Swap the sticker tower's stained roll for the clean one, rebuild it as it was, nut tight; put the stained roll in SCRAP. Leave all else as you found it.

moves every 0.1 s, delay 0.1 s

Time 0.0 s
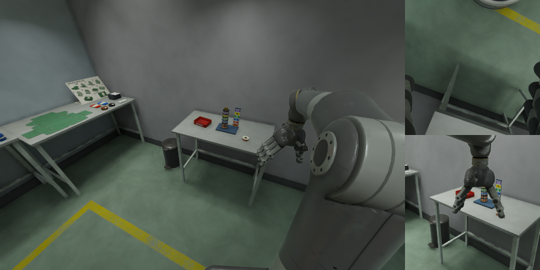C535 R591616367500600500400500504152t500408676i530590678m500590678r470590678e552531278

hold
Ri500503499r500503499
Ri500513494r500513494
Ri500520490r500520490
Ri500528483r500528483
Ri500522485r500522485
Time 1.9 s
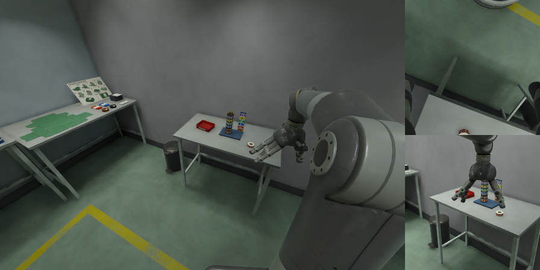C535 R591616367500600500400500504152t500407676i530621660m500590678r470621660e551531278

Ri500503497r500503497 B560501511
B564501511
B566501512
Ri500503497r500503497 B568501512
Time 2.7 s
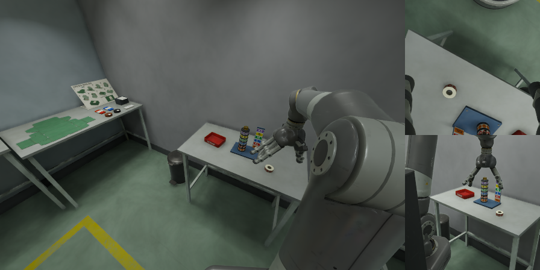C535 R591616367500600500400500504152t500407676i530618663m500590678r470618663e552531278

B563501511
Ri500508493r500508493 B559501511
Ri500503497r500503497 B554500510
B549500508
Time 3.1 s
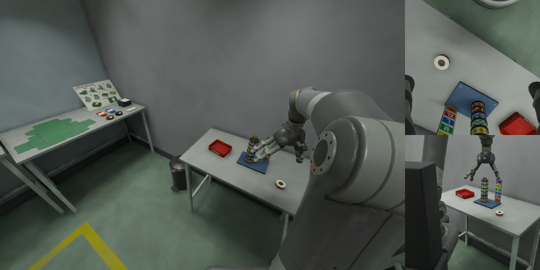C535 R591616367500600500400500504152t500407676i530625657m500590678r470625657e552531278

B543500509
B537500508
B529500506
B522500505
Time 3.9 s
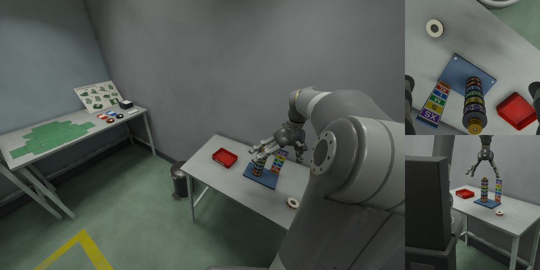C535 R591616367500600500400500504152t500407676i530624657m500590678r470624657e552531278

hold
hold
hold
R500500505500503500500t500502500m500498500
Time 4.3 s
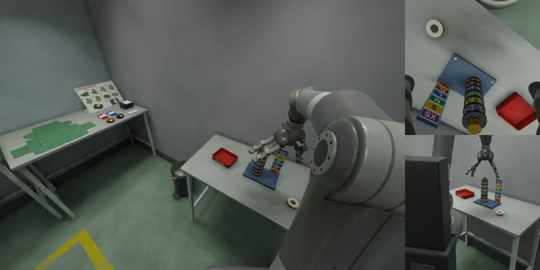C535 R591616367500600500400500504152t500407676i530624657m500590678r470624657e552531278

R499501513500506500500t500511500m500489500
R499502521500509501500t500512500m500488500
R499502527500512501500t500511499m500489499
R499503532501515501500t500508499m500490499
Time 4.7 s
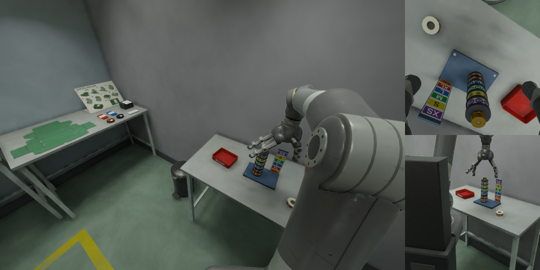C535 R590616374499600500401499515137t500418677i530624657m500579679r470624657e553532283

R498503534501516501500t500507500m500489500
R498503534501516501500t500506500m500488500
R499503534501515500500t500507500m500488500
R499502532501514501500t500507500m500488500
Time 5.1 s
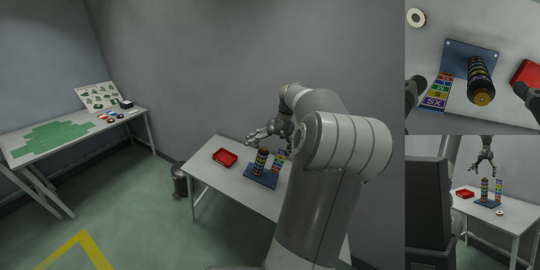C535 R590618389498600501408498539116t500426676i530624657m500565678r470624657e556538295

R499502529501513501500t500508500m500488500
R500502521501510500500t500508499m500488500
R499501513501509500500t500509499m500488500
R499499506501523500500t500509500m500488500
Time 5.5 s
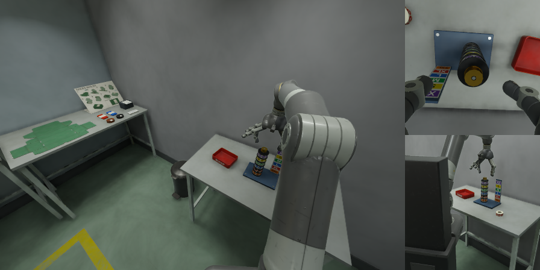C535 R589619401497600502418497557090t500436676i530624657m500549678r470624657e558544307

R501499502501540500500t500510500m500488500
R500500500500547500500t500510500m500488500
R500500499500548500500t500510500m500489500
R500500500501548500500t500510500m500495500
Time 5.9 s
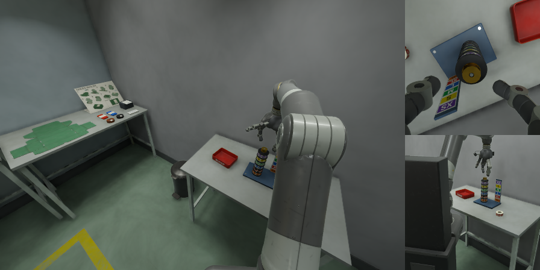C535 R589619402499600503473497596065t500446676i530624657m500535678r470624657e554544307

R500500500500548500500t500512500m500496500
R499500500500548500500t500512500
R499500500500549500500t500512500
R500500499500549500500t500504500m500498500
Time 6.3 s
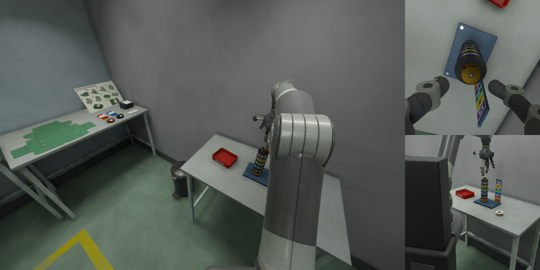C535 R589619402502600503546497589049t500459676i530624657m500532678r470624657e550544308

R500500500500549500500t500508498i500497503m500485496r500497503
R500500500500550500500t500505500i500501500m500499500r500501500
R500500500500551500500t500505500m500503501
R500500500500551500500i500501499r500501499
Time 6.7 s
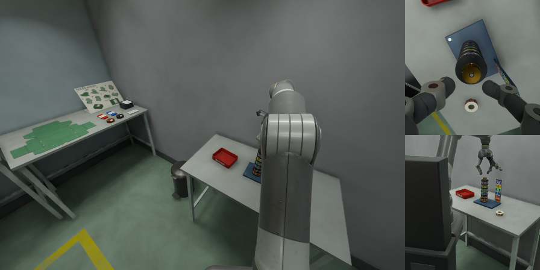C535 R589619402503600501595497530039t500465676i530624657m500527677r470624657e546546311

R500500500500551500500
R500500500500552499500
R500500500500553500500e487508511
R500500501500553500500i500502498r500502498
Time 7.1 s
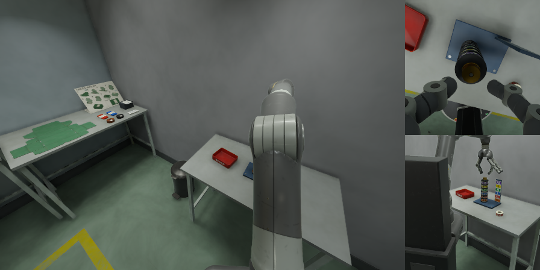C535 R589619401503600499592496460041t500467676i530623658m500531678r470623658e543547314

R500500500500553500500
R500500499500553500500
R500500500500553500500
R500500501500553500500
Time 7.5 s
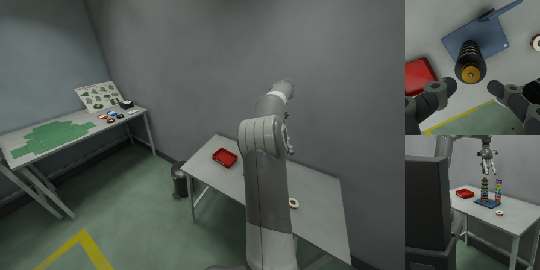C535 R589619401501600497522497402041t500467676i530623659m500531678r470623659e537552320

R500500500500553500500
R500500500500553500500
R500500500500553500500
R500500500499553500500
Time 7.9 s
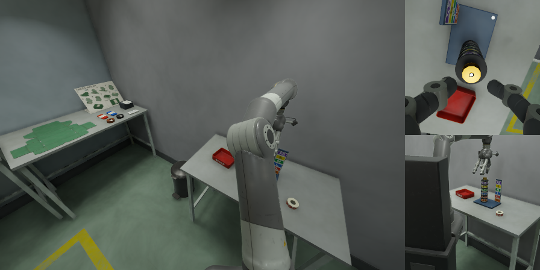C535 R589619402498600498442497418041t500467676i530623659m500531678r470623659e532557324

R500500500499553500500
R500500500500548500500
R500501500500529500500
R501500499500509500500
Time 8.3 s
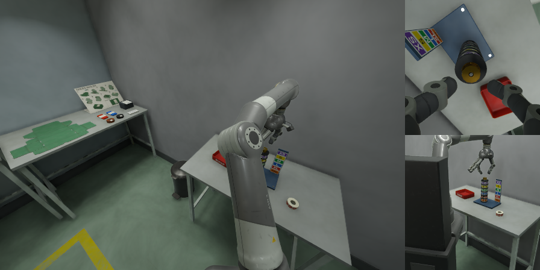C535 R589619402497600499405497469041t500467676i530623659m500531678r470623659e528562327

hold
hold
R500507500e495507505
R500514500e490514509
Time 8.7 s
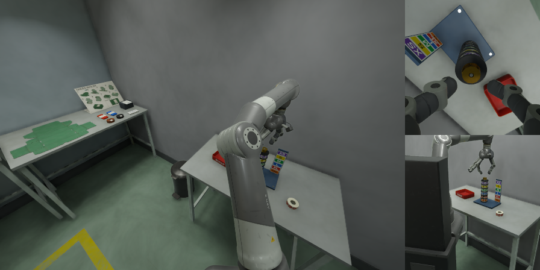C535 R589620402497600499404497472041t500467676i530623659m500531678r470623659e526564329

R499517500e489516510
R500516500t500504500i500502498m500495500r500502498e490516510
R501515499t500510500m500494500e491514509
R500512500t500505500e493511506
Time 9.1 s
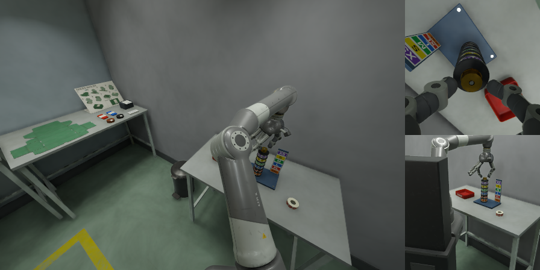C535 R589627401497600499404497472034t500470676i530622659m500527678r470622659e522570333

R500507500t500505500m500494500e497507503
Rt500502499m500495498e499502501
Rt500511496i500499500m500482493r500499500
Rt500520492i500496503m500470486r500496503
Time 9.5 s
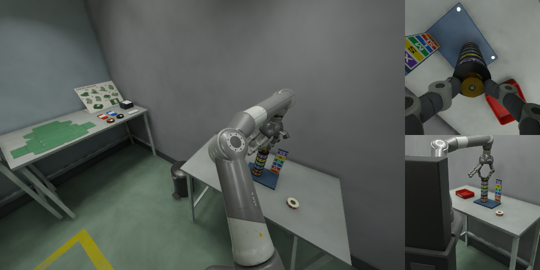C535 R589629402497600499404497472027t500473675i530621660m500523678r470621660e521572334

R500499500500496500500t500524490i500493505m500465483r500493505
R500499500500480500500t500525490i500494504m500464482r500494504
R500499500500462500500t500525490i500496503m500463482r500496503
R500499500500452500500i500499501r500499501
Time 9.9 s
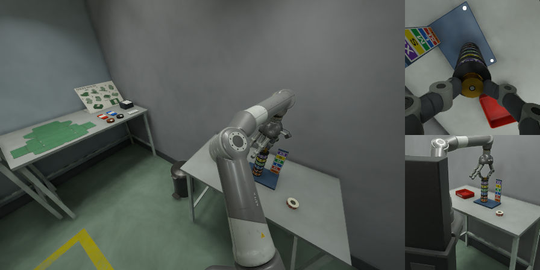C535 R589629401497600498412497452025t500475675i530609670m500522677r470609670e522570333

R500499499500448500500
R500499499500446500500
R500499499500446500500
R500499499500447500500t500524491i500499500m500464483r500499500
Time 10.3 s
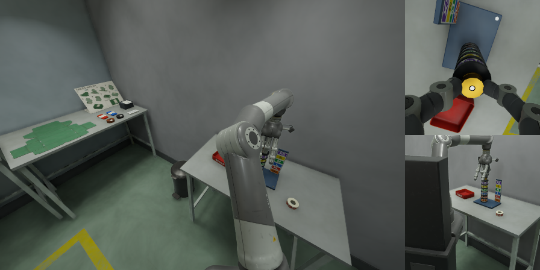C535 R589629401499600497474496403024t500475675i530609670m500522677r470609670e527562328

R500499499500447500500
R500499499500446500500
R500499499500447501500t500523491i500495503m500465484r500495503
R500499499500447500500i500493504m500466484r500493504
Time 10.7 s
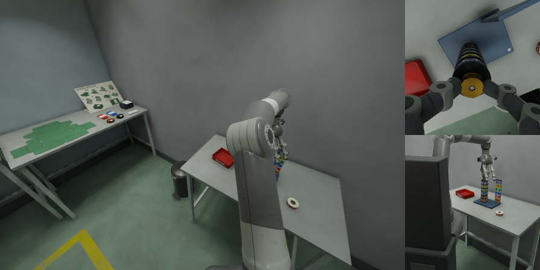C535 R589629401502600497563497422024t500475675i530607671m500522677r470607671e534554321

R500499499500447500500
R500499499500447500500t500522491m500467485
R500499500500447500500i500497501m500468485r500497501
R500499499500447500500
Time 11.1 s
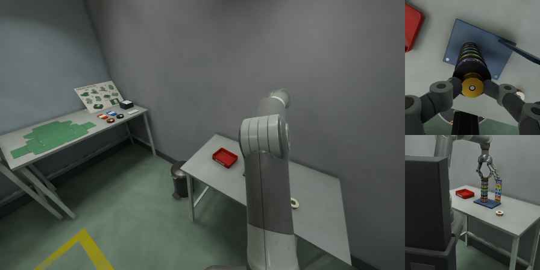C535 R589629401504600499599496484024t500475675i530601674m500522677r470601674e538550317

R500499499500447500500t500521492i500497501r500497501e510494491
R500499499500448500500i500496501r500496501
R500499500500449500500
R500499500500449501500
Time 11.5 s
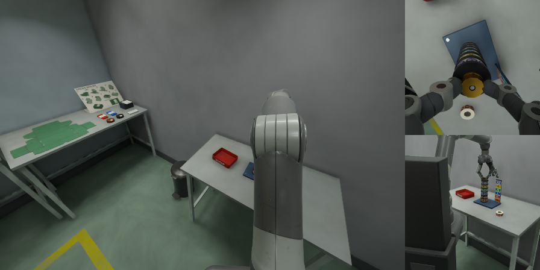C535 R589628402503600503572496569024t500475675i530595676m500522677r470595676e544546312

R500499500500449500500
R500499500500450500500
R500499500500451500500
R500499500500452500500
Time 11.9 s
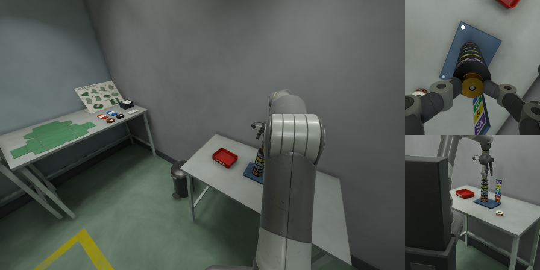C535 R589628402501600503512496599024t500475675i530595676m500522677r470595676e549545310

R500499500500452500500
R500499500500452500500
R500499500500451500500
R500499500500451500500
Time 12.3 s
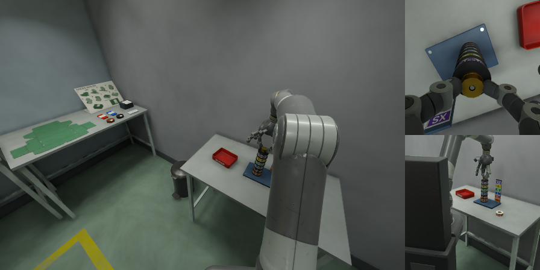C535 R589628402498600503441496581024t500475675i530595676m500522677r470595676e554545309

R500499500500452500500
R500499500500452500500
R500499500500451500500
R500499500500451500500
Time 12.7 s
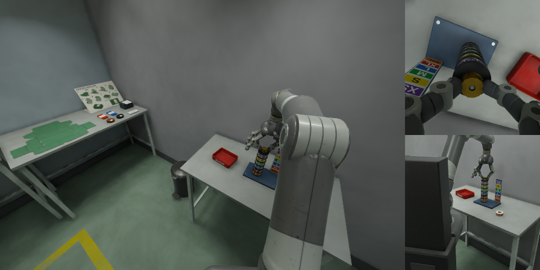C535 R589628402497600501400497508024t500475675i530595676m500522677r470595676e559546308

R500500500500453500500e505502503
R500500500500455500500t500518493m500473489
R500499500500470500500t500508497m500488496
R500499500500489500500t500499500m500501500
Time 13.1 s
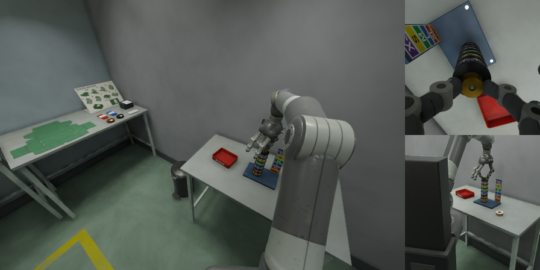C535 R589628402497600499415497448025t500474675i530595676m500523677r470595676e562547309

R500500499500498500500t500498500m500501500
Rt500497500m500502500
R500500500t500496500m500503500
Rt500495500i500512494m500506500r500512494
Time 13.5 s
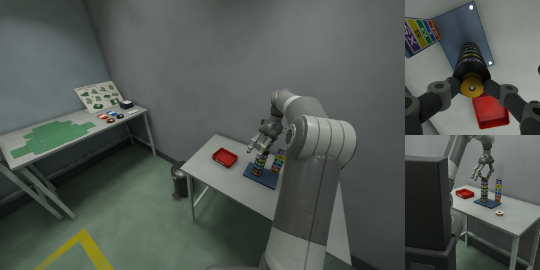C535 R589628401497600499416497446030t500472675i530595676m500525678r470595676e562546309

Ri500520489r500520489
R500500500500509500500
R500500500500527500500i500514490r500514490
R499500499500541500500i500511492r500511492
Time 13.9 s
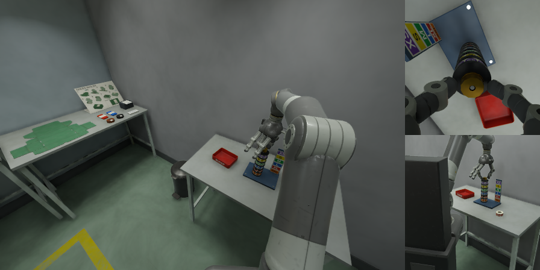C535 R589629402497600499407497464040t500467675i530614665m500531678r470614665e561546309

R499499499500547500500i500509493r500509493
R500499500500548500500i500506495r500506495
R501500500500548500500i500503497r500503497
R500501500500548500500i500502498r500502498
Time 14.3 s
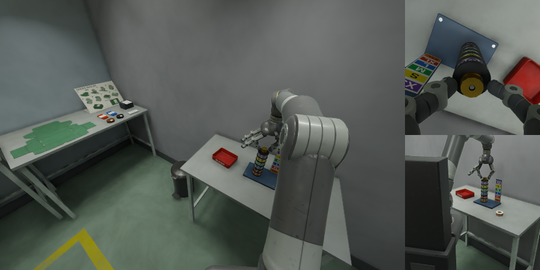C535 R589628402497600501404496528040t500467675i530623658m500531678r470623658e558546309

R500500500500549500500
R500499500500549500500
R500499500500548500500
R500500499500548500500
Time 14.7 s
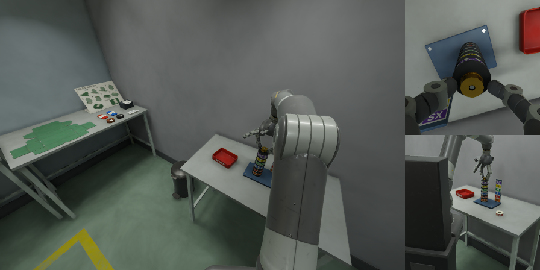C535 R589628402499600503458497591040t500467675i530624657m500531678r470624657e553545309

R499500500500548500500
R500500500500548500500
R500500500500549500500e486502504
R500500500500550500500
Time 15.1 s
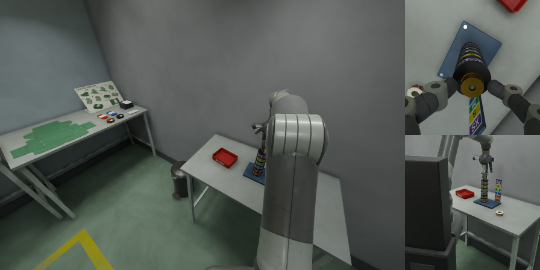C535 R589628401501600503532497595040t500467675i530624657m500531678r470624657e548545310

R499500500500550500500
R500500500500551500500
R500500500500551500500
R500500500500552500500
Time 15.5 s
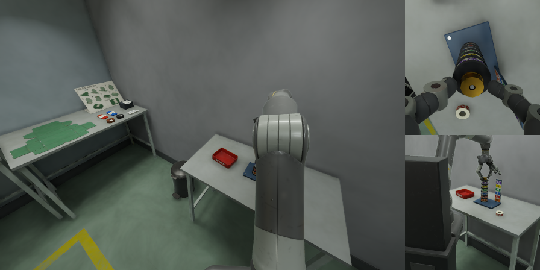C535 R589628401503600501590497543040t500467675i530624657m500531678r470624657e543547313

R500500500500552500500
R500500500500553500500
R500500500500553500500
R500500500500553500500e485511513
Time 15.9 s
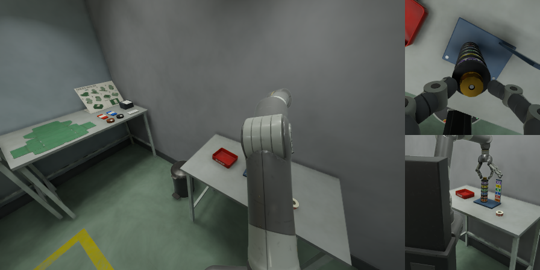C535 R589628401503600499596497472040t500467675i530624657m500531678r470624657e539549316

R500500500500553500500
R499500501500553500500
R500500500499553500500
R501500500499553500500
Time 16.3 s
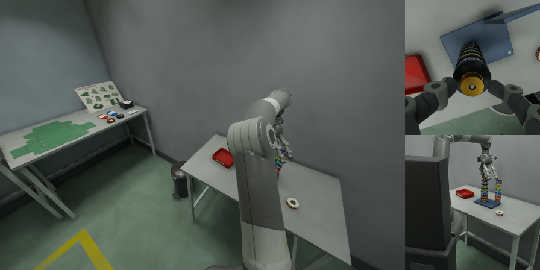C535 R589628401501600497544497410040t500467675i530624657m500531678r470624657e533554321

R500501500500553500500
R500501500500553500500
R500500500500552500500
R501500500499553500500
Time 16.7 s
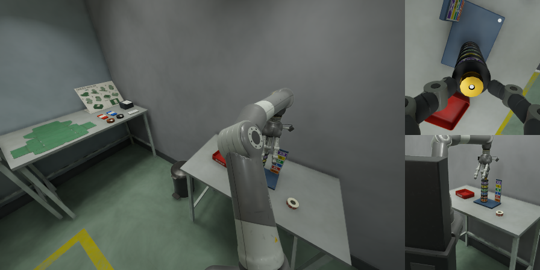C535 R589628402499600497463497407040t500467675i530624657m500531678r470624657e528561327

R500500499499552500500
R501500500500549500500
R500500500500540500500t500505500m500496500
R500501500500522500500t500509500e493514508
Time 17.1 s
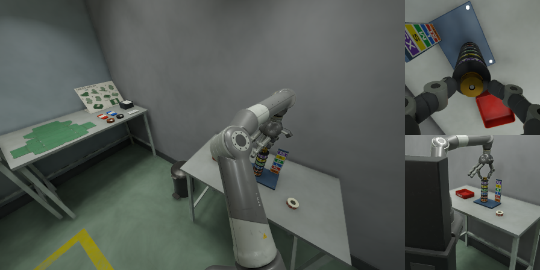C535 R589628401497600499408497460040t500467675i530624657m500531678r470624657e523569332

R500501500500507500500t500504500m500496500
R500500500t500504500m500496500
Rt500498500m500496500
Rm500496500
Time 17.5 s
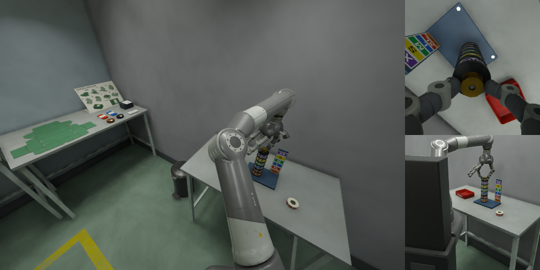C535 R589629402497600499404497472030t500472676i530624657m500526678r470624657e521572334

Rt500507498i500499501m500490497r500499501
R500500499500494500500t500519494i500497503m500474489r500496503
R501500499500476500500t500530488i500494505m500460479r500494505
R501499500500460500500t500530487i500492506m500459478r500492506
R500499500500451500500t500529488i500492506r500492506
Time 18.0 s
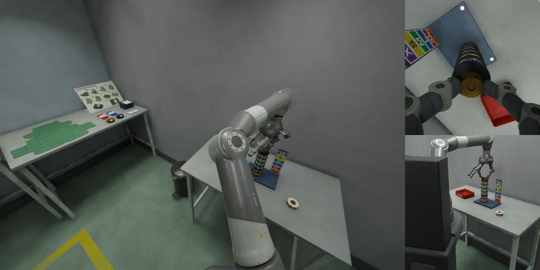C535 R589629401497600499410497456025t500474675i530622659m500522677r470621659e522570333

R500499500500447500500t500527489i500492506m500461480r500492506
R500499499500447500500t500526489i500492505m500462481r500492505e510484489
R500499499500447500500t500525490i500492505m500463482r500492505
R500499500500447500500i500492505r500492505
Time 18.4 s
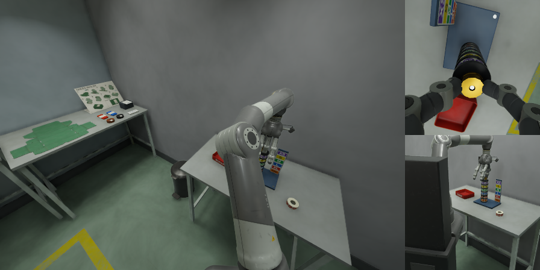C535 R589629401499600496479496402024t500475675i530610667m500522677r470610667e528560326

R500499499500447500500i500493504m500464482r500494504
R500499499501447500500t500524490i500493504r500494504
R500499499501447500500i500493504m500464483r500493504
R500499500500447500500i500494503r500493504
